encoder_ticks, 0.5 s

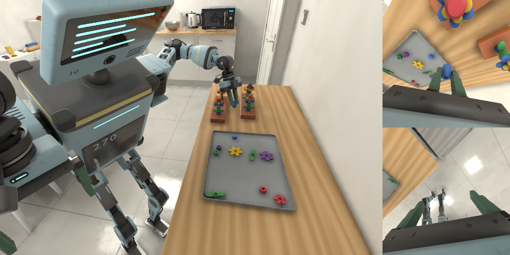R joints 11 139 39 108 137 -86 41, 420 -269 1145, 0 0 -100, 0 -100 0, 110. L joints 102 126 -80 119 -71 59 -29, 293 576 935, 41 -13 -90, 31 95 0, 22. Torso joints 380. Base. Camera 712 -247 1429, -54 61 -58, 77 64 -5
2170,3630,2496,3272,3607,1071,2515,110,3207,3476,1136,3400,1235,2716,1721,22,380,0,0,2048

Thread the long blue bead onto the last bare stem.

2170,3630,2496,3272,3607,1071,2515,110,3236,3657,1145,3382,1283,2771,1721,20,379,0,0,2048
